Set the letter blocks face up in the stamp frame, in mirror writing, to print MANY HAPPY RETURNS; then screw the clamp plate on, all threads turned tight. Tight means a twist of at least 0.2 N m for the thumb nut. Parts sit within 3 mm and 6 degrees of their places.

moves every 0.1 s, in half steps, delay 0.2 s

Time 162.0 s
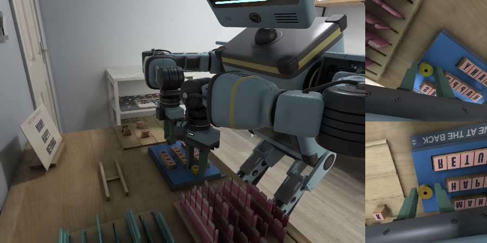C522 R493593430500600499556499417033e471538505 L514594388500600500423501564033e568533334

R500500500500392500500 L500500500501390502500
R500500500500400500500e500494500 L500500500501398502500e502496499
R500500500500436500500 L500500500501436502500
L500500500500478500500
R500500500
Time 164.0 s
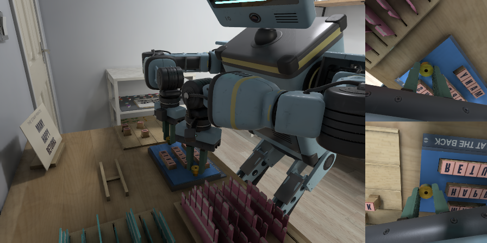C522 R492594431500600499560499420024e471539505 L514594388499600500419500559024e568533334

R502500499500610500500 L500500500498610496500
R502500499500608500500 L500500500499608498500
R502500499500608500500 L500500500499608498500
R501500497500610500500e500496496 L500500500498610496500e495498504
R501500497500610500500 L498500501498610496500
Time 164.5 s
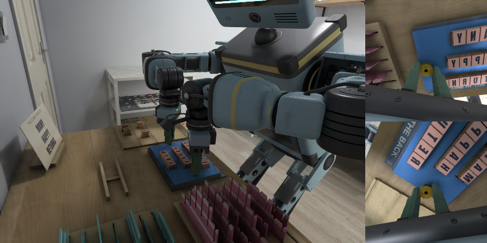C522 R492594431500600499463499407024e471539505 L514594388499600500508500600024e569534333

R501500497500608500500 L498500501499610498500
R501500497500608500500 L498500501499610498500e498500501
R501500497500610500500 L501500502499610498500
R501500497500610500500e501496497 L501500502501608497500e501498497
R501500497500608500500 L501500502501608497500
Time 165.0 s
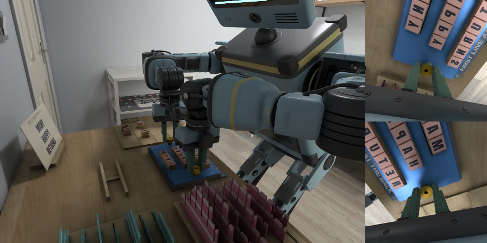C522 R492594431500600500400500495024e471539505 L514594388500600499594500535024e568534334

R501500497500608500500 L501500502501610497500
R501500497500610500500 L501500502501610497500e500498500
R501500497500610500500 L501500502499610498500
R499500498501610502500 L501500502498610496500
R499500498501610502500 L501500502498610496500
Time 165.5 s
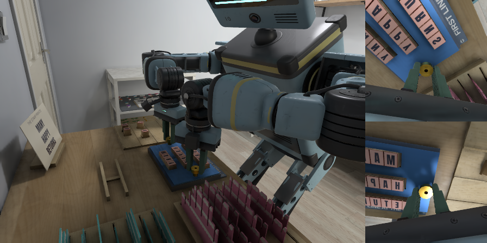C522 R493594431500600499435500576024e471539505 L514594388499600500584500446024e569534333

R499500498500610500500e501496497 L501500502498610496500e498498501
R499500498500610500500 L501500502500610496500
R499500498501608502500 L501500502498610496500
R499500498501608502500 L500500500499608498500e500496500
R499500498500602500510 L500500500499602498510
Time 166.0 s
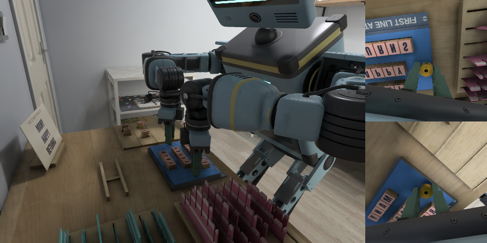C522 R493594431500600500541500591024e471540505 L514594388500600500487500401024e568535334

R499500498500564500509 L500500500499564498509
R500500500500524500500
L502500499500504500500
R500500500500492500500 L502500499500494500500
R500500500500454500500 L500500500500454500500
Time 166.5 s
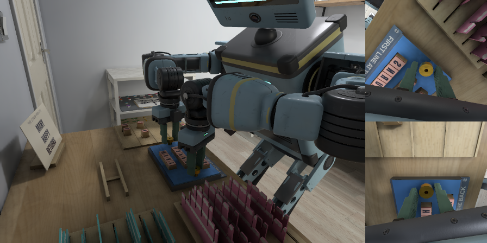C522 R493594430500600500580500561033e471541505 L513594388500600500442500418033e568534334

R500500500500414500500e500492500 L500500500500412500500e496498502
R500500500500394500500 L500500500501394502500
R500500500500390500500 L500500500501390502500
R500500500500390500500 L500500500501390502500e500496500
R500500500500392500500 L500500500499390503500
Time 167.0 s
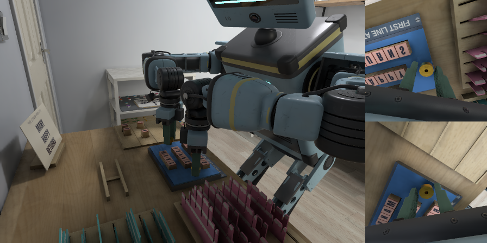C522 R493594430500600500527500596033e471540505 L514594388500600500502500400033e568535334

R500498500500392500500 L500500500499392503500
R500498500500390500500e501492502 L500500500501392502500e501498497
R500500500499390498500 L500500500501390502500
R500500500499392498500 L500500500501390502500
R500502500500390500500 L500500500500390500500e498498501
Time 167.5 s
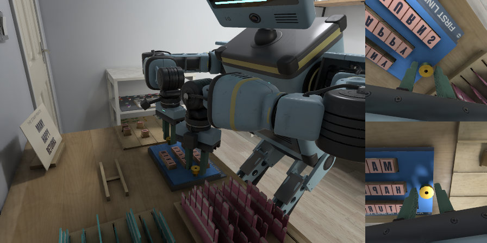C522 R493594430499600500432500573033e471539504 L514594388500600500587500450033e568534334

R500500500500390500500 L500500500500390500500
R500500500500390500500e500494500 L500500500499390503500e500494500
R500500500500392500500 L500500500499390503500
R500500500500392500500 L500500500501390502500
R500500500500392500500 L500500500501392502500e500498500
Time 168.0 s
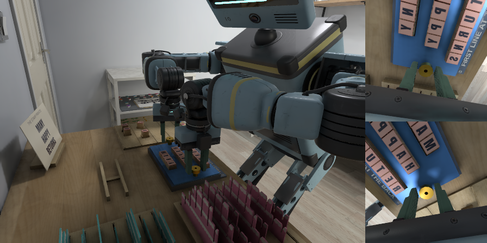C522 R493594430500600499405499470033e471539505 L514594388500600499581500558033e568534334

R500500500500390500500 L499500498501392502500
R500500500500390500500 L500500500501392502500
R500500500502390499500e500496500 L500500500501390502500e500496500
R500500500502390499500 L500498500501390502500
R500500500500392500500 L500500500501392502500
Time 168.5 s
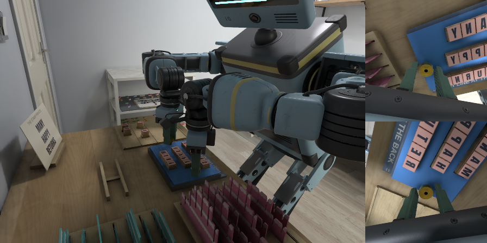C522 R493594430499600499467499406033e471539505 L514594388500600500503500600033e568534334

R500502500500392500500 L500502500501390502500e500500500
R500500500500392500500 L498500501499390503500
R500500500500390500500e500494500 L500498500501390502500e497494504
R500500500500390500500 L500500500501392502500
R500500500502390499500 L500500500501390502500
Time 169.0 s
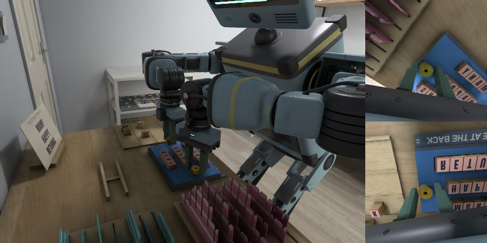C522 R493594430499600499571500429033e471538505 L514594388500600500411500545033e568533334

R500500500502390499500 L501502502501390502500e500498500
R500500500500400500500 L500500500501398502500
R500500500500438500500 L500500500500438500500
R500500500500476500500 L500500500500478500500
L500500500500496500500
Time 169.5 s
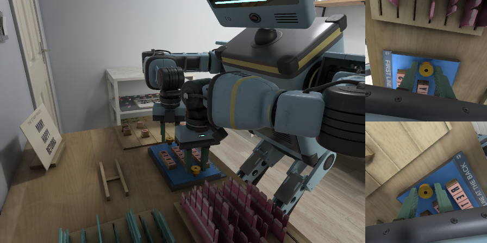C522 R493594430500600499599500510033e471538505 L514594388500600500408500460033e568533334

hold
R498500501500502500481 L500500500500500500481
hold
R500500500
hold
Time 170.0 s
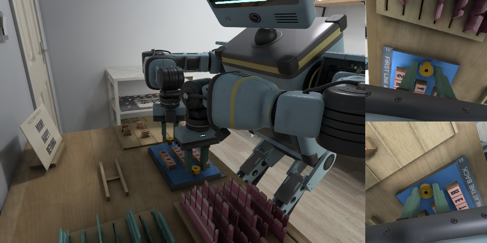C522 R492594430500600499599500512025e471539505 L514594388500600500409500458026e568533334

R500500500500508500500 L500500500500508500500
R500500500500546500500 L500500500500546500500
R500500500500586500500e500496500 L500500500499586498500e500496500
R500500500500604500500 L500500500499606498500
R500500500500608500500 L500500500499610498500
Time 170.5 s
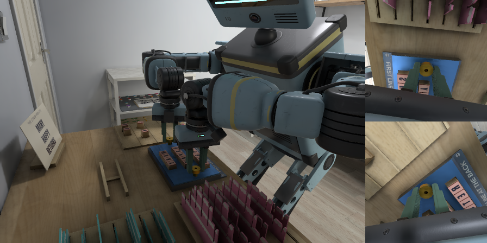C522 R492594430500600499599500488025e471539505 L514594388500600500402500480025e568533334

R502500499500610500500 L500500500499610498500e500498500
R502500499500610500500 L500500500498610496500
R502500499500608500500e500496500 L500500500498608496500
R502500499500610500500 L500500500498608496500
R502500499500610500500 L500500500499610498500
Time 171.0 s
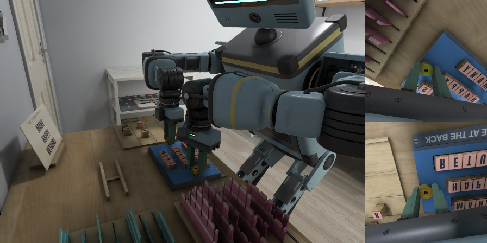C522 R492594431500600499532500405024e471539505 L514594388500600500440500580024e568533334

R502500499500608500500 L498500501499610498500e498500501
R502500499501608502500 L498500501499610498500
R501500497501610502500 L498500501499610498500
R501500497500610500500e501496497 L498500501499610498500e496498502
R501500497498608501500 L498500501499608498500
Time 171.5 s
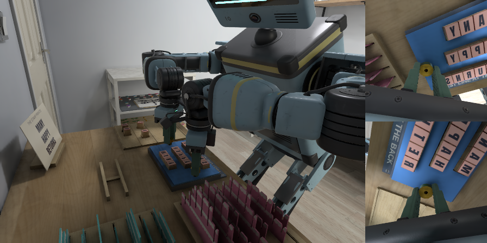C522 R492594431500600500444500417024e471539505 L514594388500600500528500596024e569534333

R501500497498610501500 L498500501499610498500
R501500497498610501500 L499500503499610498500e498496501
R501500497498610501500 L499500503499610498500
R501500497498608501500e500498500 L499500503499610498500
R500500496499610503500 L501500502499610498500
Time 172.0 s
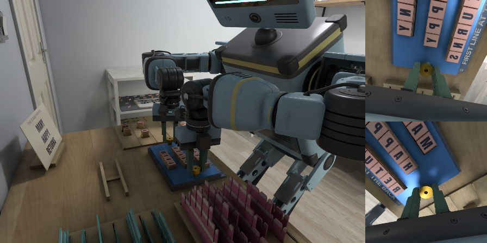C522 R493594431500600500401500516024e471540505 L514594388500600500599500515024e568534334

R500500496499610503500 L501500502501610497500
R498500496499610503500 L501500502500610496500e498498501
R499500498498610501500 L501500502498610496500
R499500498498610501500e500498500 L501500502498610496500
R499500498500610500500 L501500502498610496500
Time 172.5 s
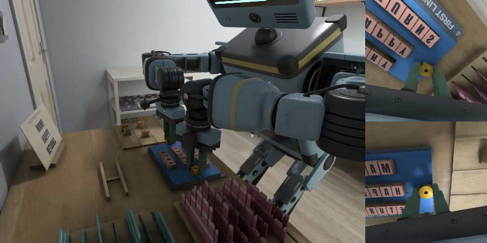C522 R493594431500600500462500593024e471540505 L513594388499600500564500423024e568534334

R499500498500610500500 L501500502498610496500
R499500498501610502500 L503500501498610496500e500494500
R499500498501610502500 L503500501499610498500
R499500498500602500510 L503500501499602498510
R499500498500564500509 L502500499499564498509
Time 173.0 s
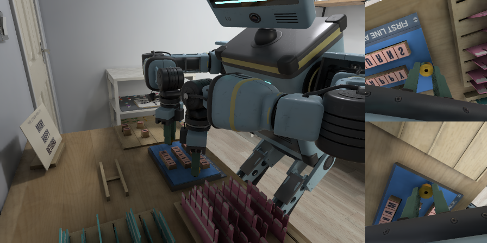C522 R493594431500600500560500580024e471540505 L513594388499600500467500406024e569534334

hold
hold
R501500502500492500500 L500500500499492498500
R501500502500454500500 L500500500500454500500
R500500500500414500500e500492500 L500500500501414502500e501496497
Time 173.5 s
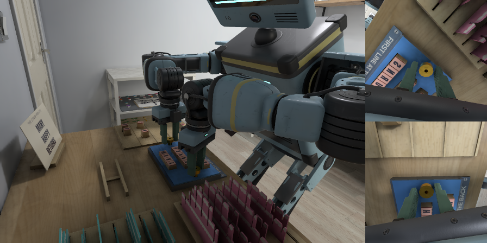C522 R493594430500600500580500560033e471541505 L514594388500600500443500418033e569535333

R500500500500394500500 L500500500501394502500
R500500500500390500500 L500500500501390502500
R500500500500390500500 L500500500501390502500e500498500
R500500500500392500500 L500500500500390500500
R500498500500390500500e500492500 L500500500500390500500e495494504
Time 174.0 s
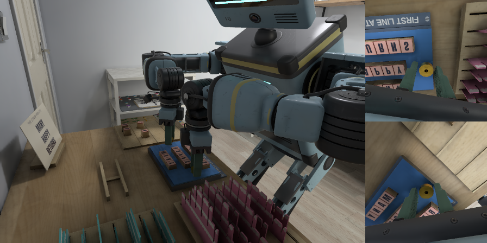C522 R493594431500600500508500600033e471540505 L514594388500600500523500403033e568535333

R500498500500390500500 L498500501499392503500
R500500500499392498500 L500500500499392503500
R500502500499390498500 L500500500501390502500e500500500
R499500498500390500500 L500500500501390502500
R500500500500392500500 L500500500501390502500
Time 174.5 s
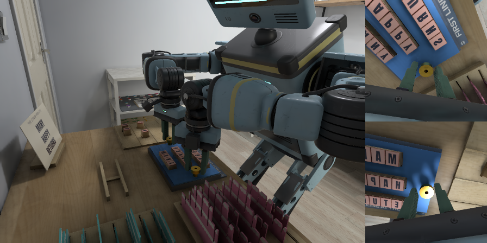C522 R493594431500600499419500559033e471540505 L514594388500600500595500469033e568534334

R500500500500392500500e500494500 L500500500501392502500e500496500
R500500500500390500500 L500500500500392500500
R500500500500390500500 L500500500500392500500
R500500500500390500500 L500500500499390503500e500496500
R500500500500392500500 L500500500499390503500
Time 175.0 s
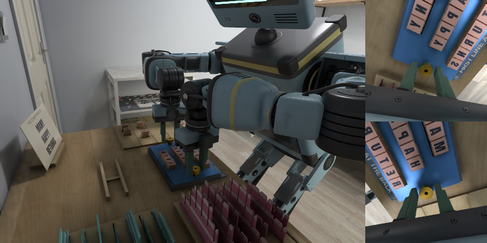C522 R493594430500600499408499461033e471539505 L514594388500600500576500565033e568534334

R500500500500392500500e500494500 L500500500501390502500
R500500500502390499500 L500500500501390502500
R500500500502392499500 L500500500501392502500e502494499
R500500500500392500500 L500500500501392502500
R498500501500390500500 L500500500501390502500
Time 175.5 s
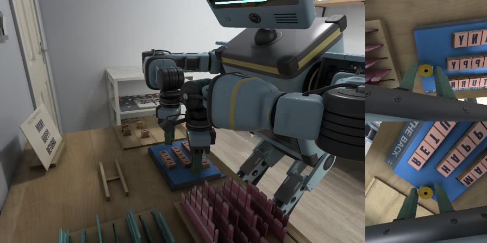C522 R493594430500600500496500400033e471538504 L514594388500600500473500596033e568534334

R500500500500390500500 L500500500501390502500e500500500
R500500500500390500500 L500500500499390503500
R500500500500392500500e500494500 L500500500499392503500e500496500
R500500500502390499500 L500500500501390502500
R500500500502390499500 L500500500501390502500e500498500
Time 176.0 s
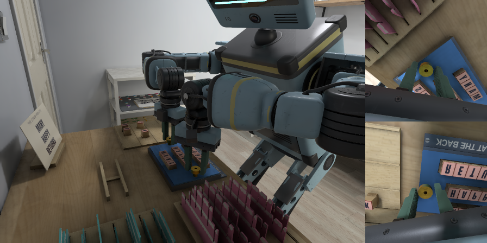C522 R493594430499600499583500445033e471538505 L514594388500600499404500527033e568533334

R500500500500398500500 L500500500501398502500
R500500500500436500500 L500500500500436500500
R500500500
hold
R500500500500500500500
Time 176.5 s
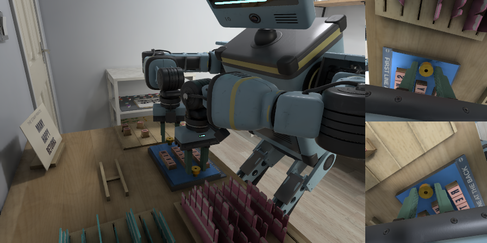C522 R493594430500600500599500512033e471538505 L514594388500600500409500458033e568533334

hold
R500500500500500500481 L500500500500500500481
hold
hold
hold
R500500500500508500500 L500500500500508500500
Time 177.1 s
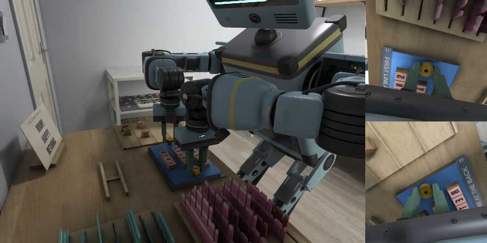C522 R492594430499600500599501512025e471538504 L514594388501600500409500458025e568533334

R500500500500546500500 L500500500500546500500e502494499
R500500500500586500500 L500500500500586500500
R500500500500606500500 L500500500499604498500
R500500500500608500500e500498500 L500500500499608498500
R502500499498608501500 L500500500501610497500
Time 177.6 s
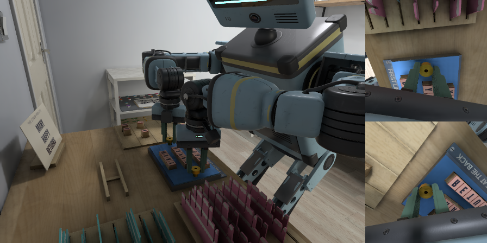C522 R492594430500600500591500459024e471539504 L514594388500600499401500511024e568533334

R502500499498610501500 L500500500500610496500e498496501
R502500499500610500500 L500500500498610496500
R502500499500608500500e500498500 L500500500499608498500
R502500499500608500500 L500500500499610498500
R504500498500608500500 L500500500499610498500
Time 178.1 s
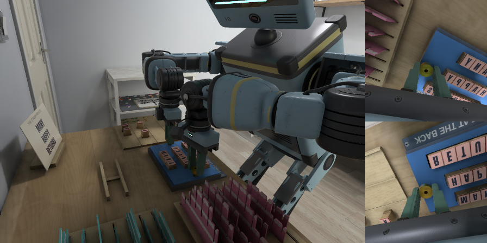C522 R492594431500600500522500402024e471539505 L514594388500600500449500586024e568533334

R504500498500610500500 L500500500499610498500e498500501
R503500496500610500500 L500500500499610498500
R503500496500610500500e501496497 L500500500499608498500e496496502
R503500496498608501500 L500500500499608498500
R503500496498610501500 L500500500499610498500
